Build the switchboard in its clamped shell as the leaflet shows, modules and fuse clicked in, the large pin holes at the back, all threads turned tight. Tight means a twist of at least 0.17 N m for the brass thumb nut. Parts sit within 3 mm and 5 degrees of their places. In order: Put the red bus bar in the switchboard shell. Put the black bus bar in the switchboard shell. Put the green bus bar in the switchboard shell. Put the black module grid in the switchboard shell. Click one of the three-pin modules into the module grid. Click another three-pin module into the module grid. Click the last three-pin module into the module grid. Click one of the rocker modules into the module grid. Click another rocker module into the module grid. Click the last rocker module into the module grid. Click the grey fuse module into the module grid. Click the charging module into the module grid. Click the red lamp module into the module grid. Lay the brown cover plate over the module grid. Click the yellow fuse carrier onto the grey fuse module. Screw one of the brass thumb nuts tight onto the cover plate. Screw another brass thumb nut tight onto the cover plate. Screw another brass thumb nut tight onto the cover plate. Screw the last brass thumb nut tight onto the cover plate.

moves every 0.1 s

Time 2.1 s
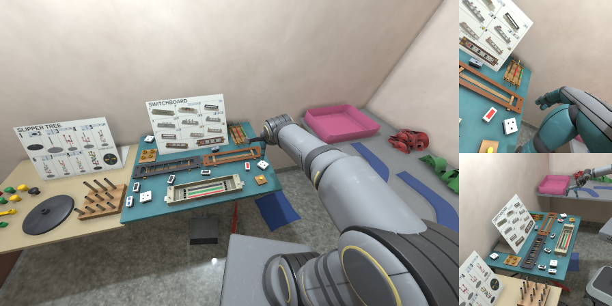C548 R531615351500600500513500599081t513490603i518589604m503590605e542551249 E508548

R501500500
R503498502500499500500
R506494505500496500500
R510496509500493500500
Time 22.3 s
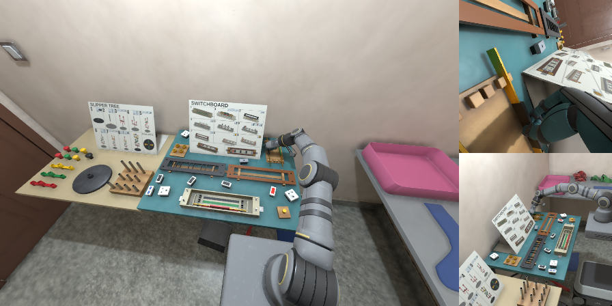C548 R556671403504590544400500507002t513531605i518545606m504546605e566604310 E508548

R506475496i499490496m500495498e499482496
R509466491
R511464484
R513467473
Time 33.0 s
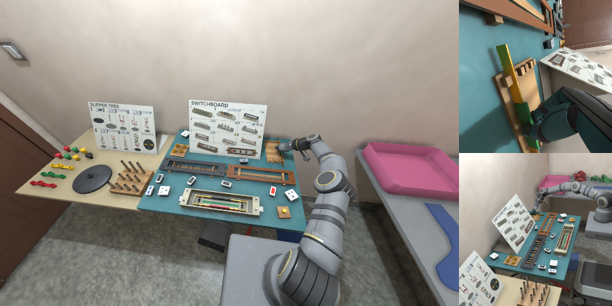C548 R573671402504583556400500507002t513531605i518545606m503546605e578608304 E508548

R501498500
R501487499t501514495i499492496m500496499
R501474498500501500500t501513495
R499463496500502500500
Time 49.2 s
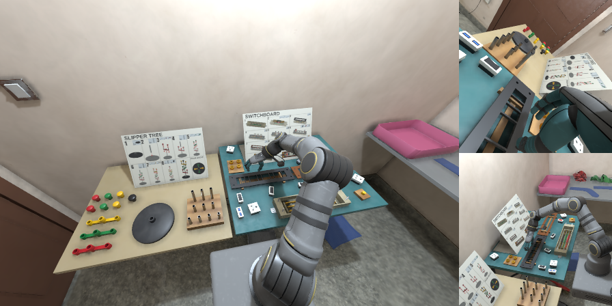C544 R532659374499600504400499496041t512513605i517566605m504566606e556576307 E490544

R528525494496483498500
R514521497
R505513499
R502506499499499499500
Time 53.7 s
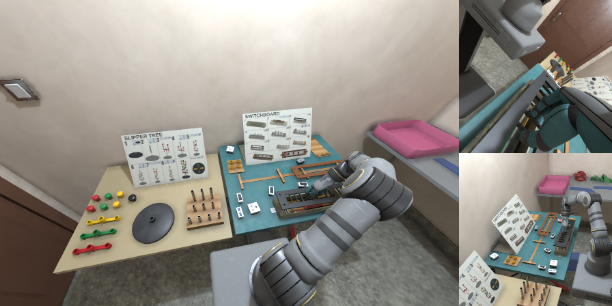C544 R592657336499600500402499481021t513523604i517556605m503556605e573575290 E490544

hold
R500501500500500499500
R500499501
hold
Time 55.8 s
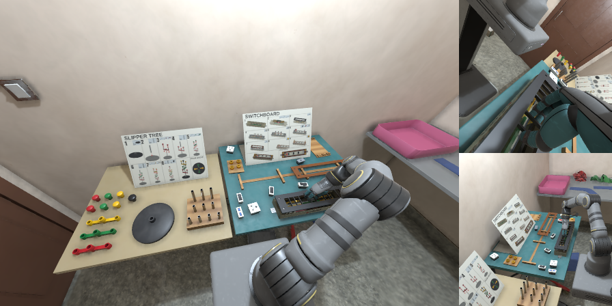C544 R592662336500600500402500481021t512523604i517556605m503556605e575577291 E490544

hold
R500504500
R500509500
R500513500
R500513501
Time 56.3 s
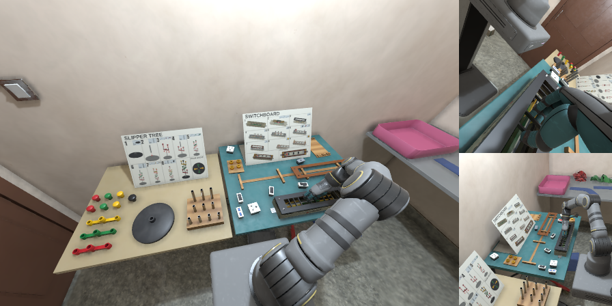C544 R592665336500600500402500481021t512523604i517556605m503556605e576579291 E490544

R500509501
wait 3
Rt501514496i500491497m501495498
Rt501500500i500499500m500499500
Rt500499500i500501500m500501500
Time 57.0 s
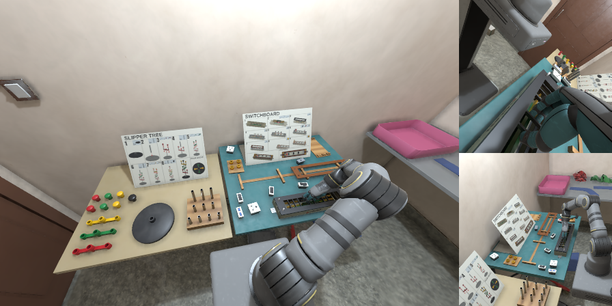C544 R593667336500600500402500481023t512522605i517557605m503557605e576580292 E490544

Rt500499500i500502500m500502500
R500501500t500499500i500502500m500502500
Rt500498500i500503500m500503500
Rt500493500i500506500m500506500
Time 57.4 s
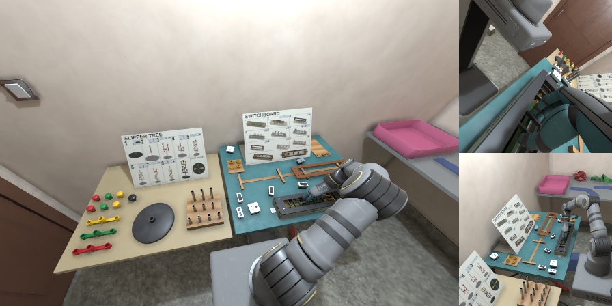C544 R593667336500600500402500481029t512519605i517560605m503560606e576580292 E490544

Rt500494500i500505500m500504500
Rt500496500i500503500
hold
Rt501500500
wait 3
R499493500
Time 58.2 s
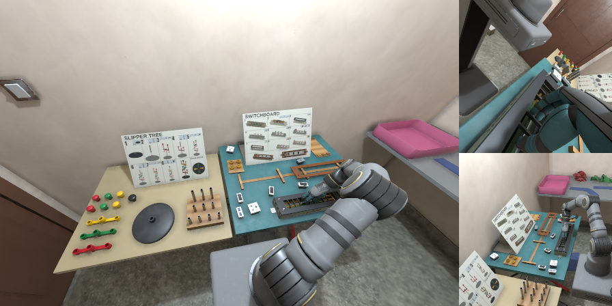C544 R593667336500600500402500481037t513514605i517564605m503563606e576580292 E490544

R499481500
R496471502500502500500t500495500i500505500m500505500
R491466506500505500500t500490500i500510500m500511500
R481468512499509500500
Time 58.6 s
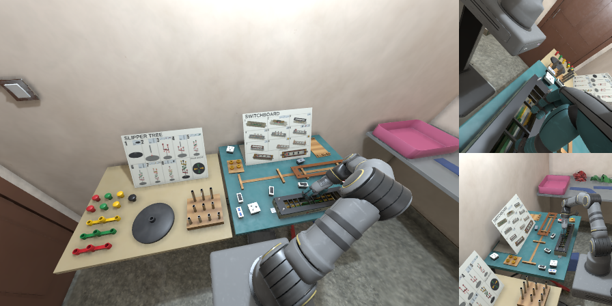C544 R591658337500600500401500484049t513509605i517570606m503570606e574576290 E490544

R468474519499515500500
R455480526499520500500
R445483532498525500500
R439483535498528501500
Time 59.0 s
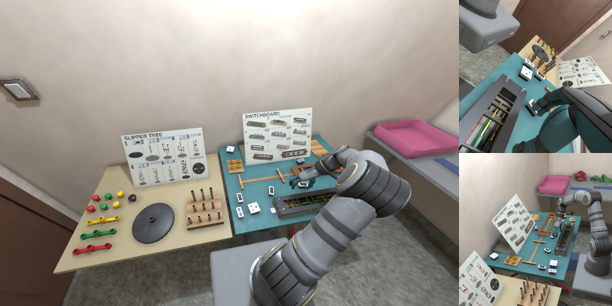C544 R576651346501600498400501508057t513505605i517574605m503574606e567569289 E490544

R436483537498530501500
R435483537499531501500
R435483538499531501500
R435483538499530501500
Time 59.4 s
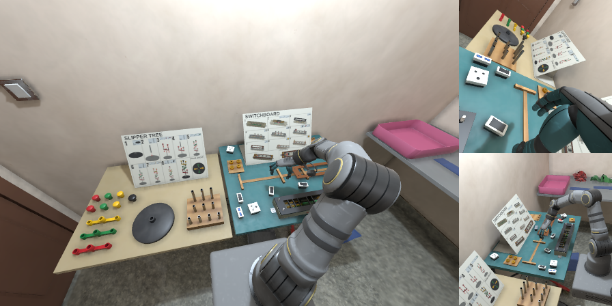C544 R554645358499600496410501543057t513505605i517574605m503574606e556562287 E490544

R436483537499530501500
R436483537499530502500
R436483537500531502500
R435483538500531502500
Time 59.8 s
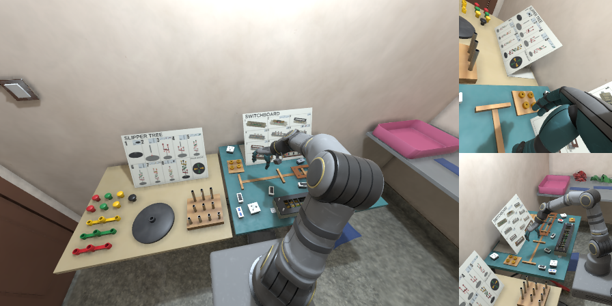C544 R532640370496600495430501572057t513505605i517574605m503574606e546559286 E490544

R435483538500531501500
R436485540500531502500
R439489544500531502500
R445499550500531503500
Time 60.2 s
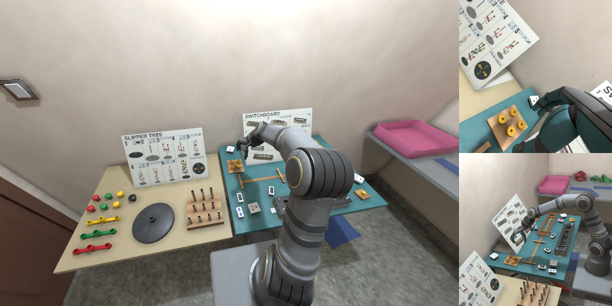C544 R511635384493600495461501592057t513505605i517574605m503574606e537559290 E490544

R454510557501531503500
R466523561501530503500
R479534563501527503500
R490541563501524503500
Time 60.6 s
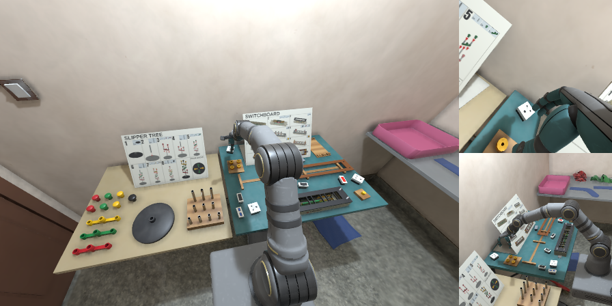C544 R499643404487599498494501600057t513505605i517574605m503574606e526568304 E490544

R498546561502521503500
R502546558502519503500
R504544553502517502500
R503539542502513502500
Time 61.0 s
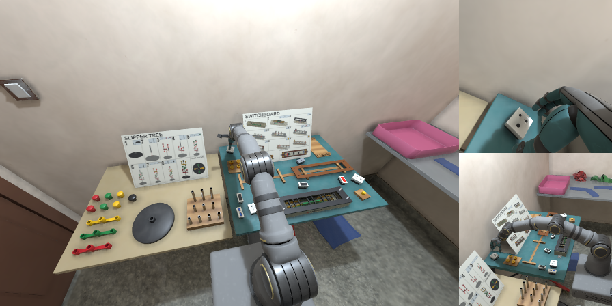C544 R499658423484599502516501599057t513505605i517574605m503574606e518590319 E490544

R501532529502508501500
R500523517
hold
hold
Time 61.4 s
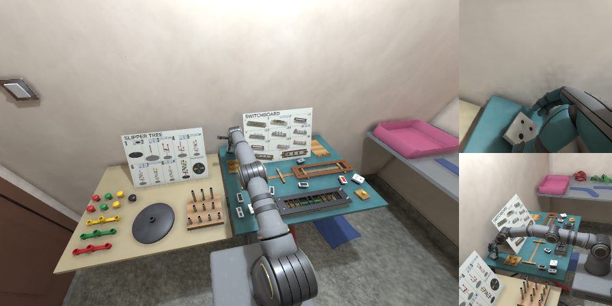C544 R499665429483598503521500598057t513505605i517574605m503574606e518606325 E490544

R501501501
R501501500500500500500
hold
hold
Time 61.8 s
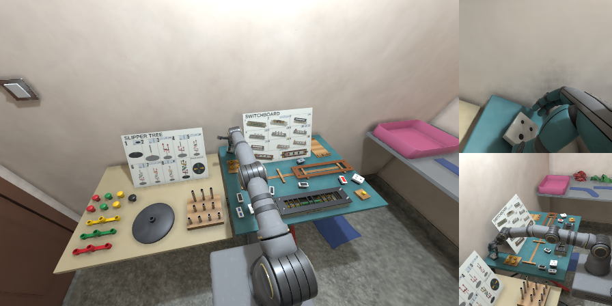C544 R499665429483598504521500598057t513505605i517574605m503574606e518607325 E490544

R501506500
R501513501t500505500i500497500m500498500
R501517501t500501500i500499500m500499500
R501514501t500507500i500496500m500497500
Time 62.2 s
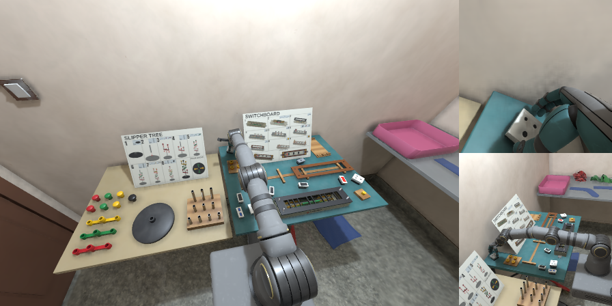C544 R499669429483598503521500598054t513507605i517572605m503573606e518610325 E490544

R501509500t500501500i500498500
Rt500506500i500493500m500492500
Rt500510500i500489500m500488500
Rt500507499i500496499m500498499
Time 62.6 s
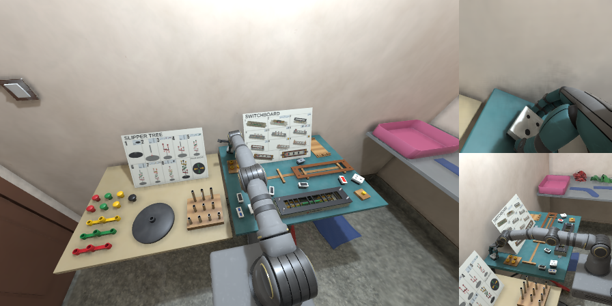C544 R499671429483598504521500598044t513510605i517566606m503566606e518611325 E490544

Rt501520496i500489498m501496498
Rt503533491i500482496m501492497
Rt503534489i500478495m501489497
R501498499t503535489i499475494m500486497
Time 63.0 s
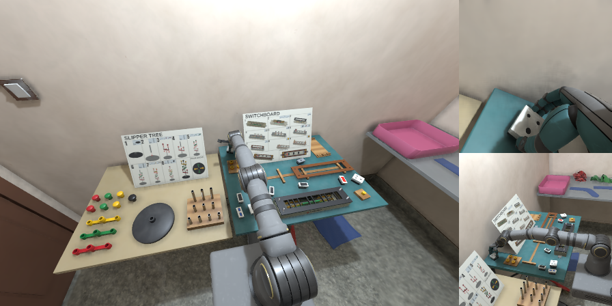C544 R499671429483598504521500598041t513514604i518567605m504568605e518611325 E490544

R502488498
R504477496
R505466494500499500500t503535488
R506462491500496500500
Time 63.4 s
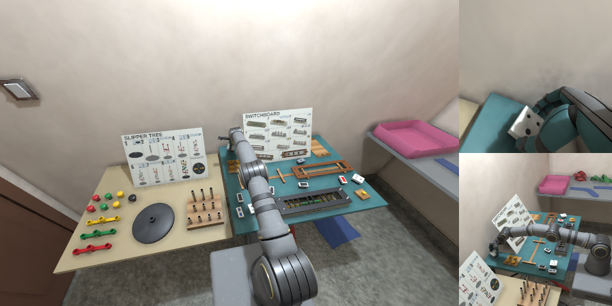C544 R500664428483598504520500598041t513513605i517566605m503567605e518604324 E490544

R504461486500490500500
R502461481499483500500
R498460474499474500500
R496458469500467500500
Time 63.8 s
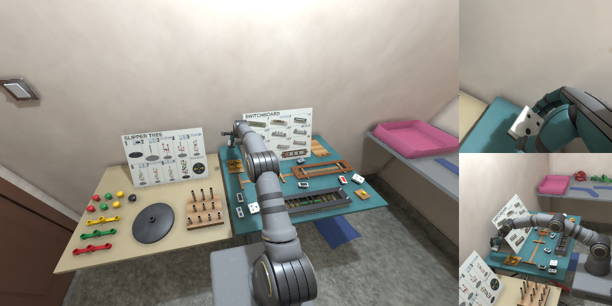C544 R501651421483599500499500600041t513513605i517566605m503567605e523590320 E490544

R494458465500463500500
R494461462500461500500
R493471458499461500500
R492484454499461501500
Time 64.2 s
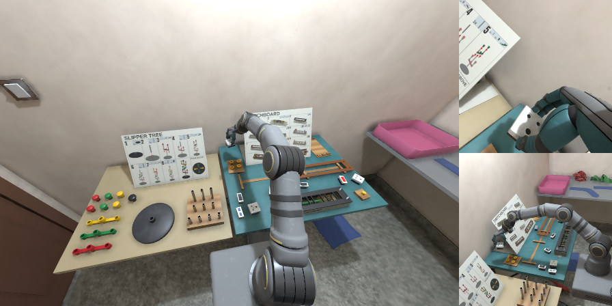C544 R498639408485599493456500590041t513513605i517566605m503567605e533579314 E490544

R490503450499462501500
R489520448499465501500
R489531453499471501500
R491535460499477501500
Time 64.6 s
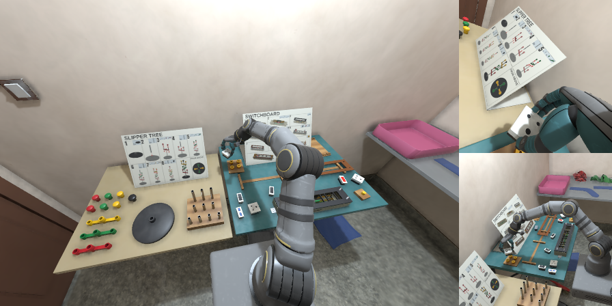C544 R495645391489599487425500566041t513513605i517566605m503567605e541575311 E490544

R493531471499484500500
R496523480500490500500
R498513489
hold
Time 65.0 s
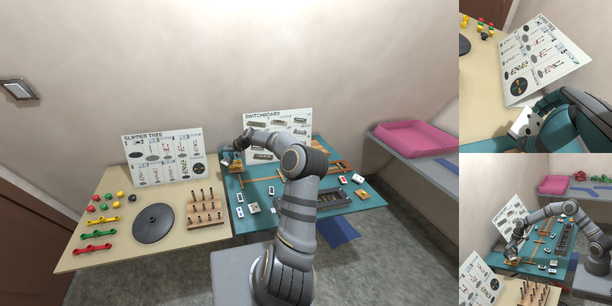C544 R493653384490599486418500557041t513513605i517566605m503567605e544575311 E490544

hold
hold
hold
B500498500
B500493500
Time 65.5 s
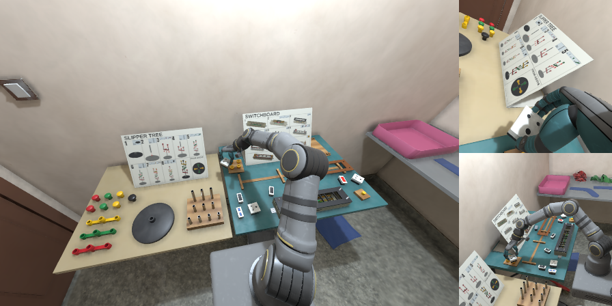C544 R494653384490599486418500557041t513513605i517566605m503567605e544576311 E490544

B500484500
B500475500
B500467500
B500459500
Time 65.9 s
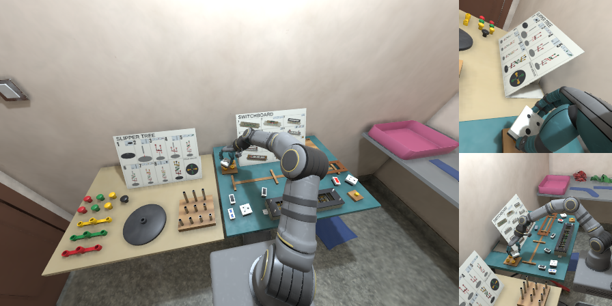C544 R494653384490599486418500557041t513513605i517566605m503567605e543576310 E490544

B500452500
B501446500
B501441500
B500436500
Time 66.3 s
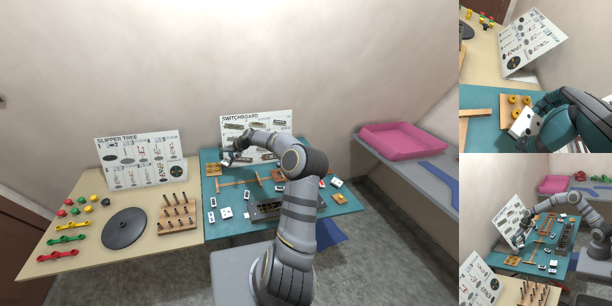C544 R494653384490599486418500557041t513513605i517566605m503567605e541576310 E490544

B500432500
B500430500
B500429500
B500428500
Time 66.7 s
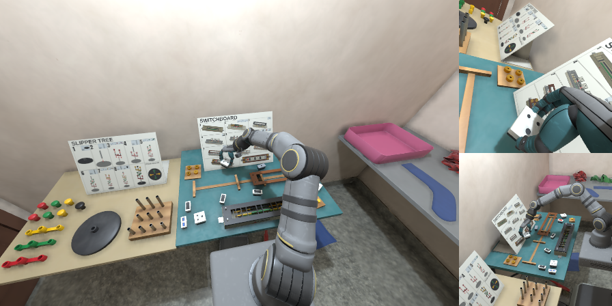C544 R493653384490599486418500557041t513513605i517566605m503567605e541576310 E490544

B501428500
B501430500
B500433500
B500437500
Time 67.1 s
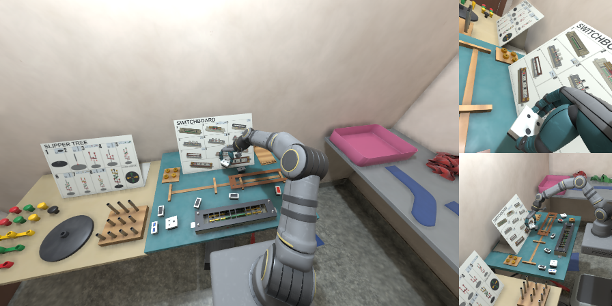C544 R493653384490599486418500557041t513513605i517566605m503567605e541576310 E490544

B500442500
B501448500
B500454500
B500461500
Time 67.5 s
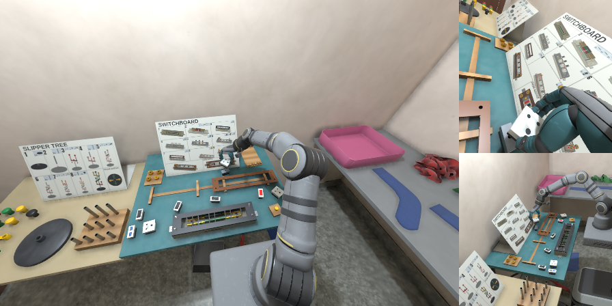C544 R493653384490599486418500557041t513513605i517566605m503567605e542576310 E490544

B500469500
B500477500
B500486500
B500494500
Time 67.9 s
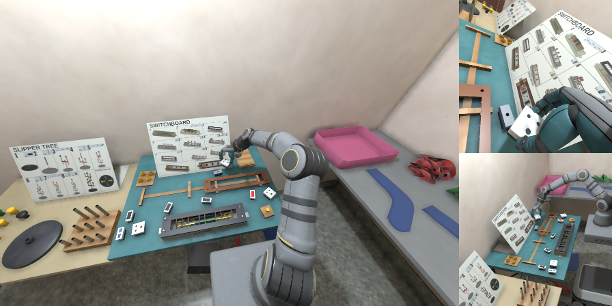C544 R493653384490599486418500557041t513513605i517566605m503567605e543576310 E490544

hold
hold
hold
hold
R497499494500494500500
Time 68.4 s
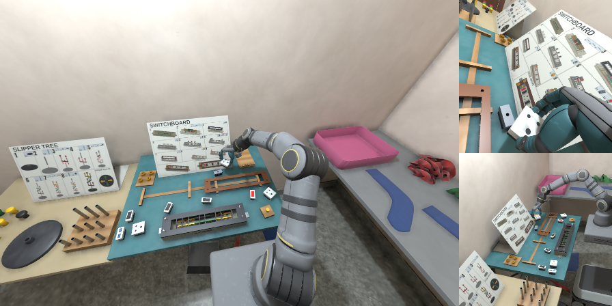C544 R493653384490599486418500557041t513513605i517566605m503567605e544576311 E490544

R494499486500487500500
R489499477500478500500
R486499469500471500500
R481499462500463500500
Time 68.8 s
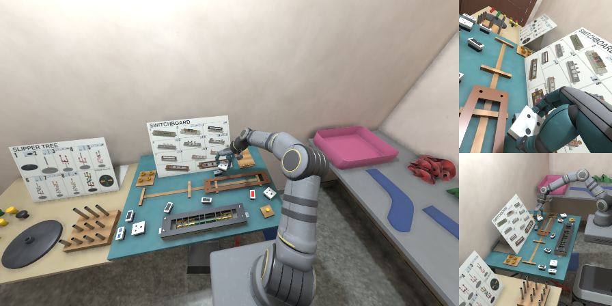C544 R490653376495599484406500533041t513513605i517566605m503567605e545576311 E490544

R479498456499458500500
R477498453499455500500
R477498451499454500500
R477498451499453500500
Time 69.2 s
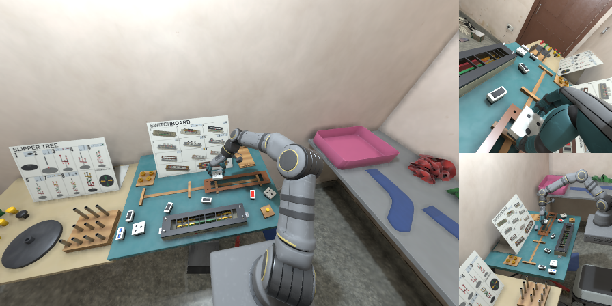C544 R482652360503599483402500482041t513513605i517566605m503567605e543577312 E490544

R477498450499453500500
R477498450500453500500
R477498450500454500500
R477498450499454500500
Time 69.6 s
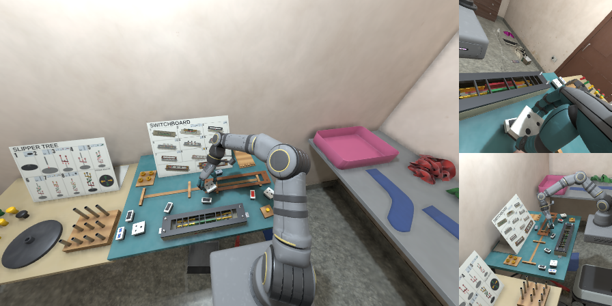C544 R475652343511599488426500433041t513513605i517566605m503567605e537578314 E490544

R477498450499454500500
R477498451499454500500
R477498451500454500500
R478498452500455500500
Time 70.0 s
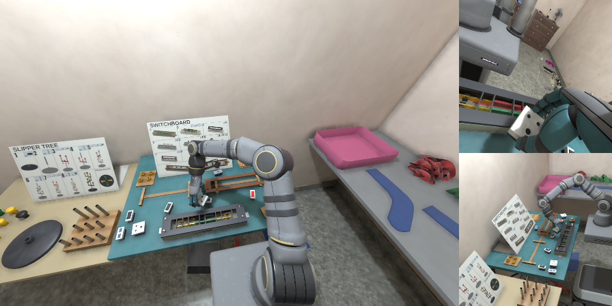C544 R467651326516599495472500404041t513513605i517566605m503567605e527579315 E490544

R480498454500457500500
R483501461500464500500
R487504469500471500500
R492510480500482500500
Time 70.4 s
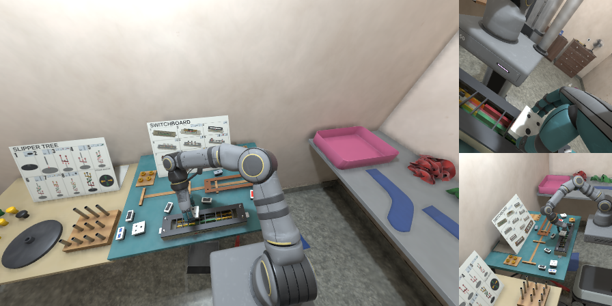C544 R462652314517599503513500401041t513513605i517566605m503567605e518580314 E490544

R496514489500490500500
R499512496
hold
hold
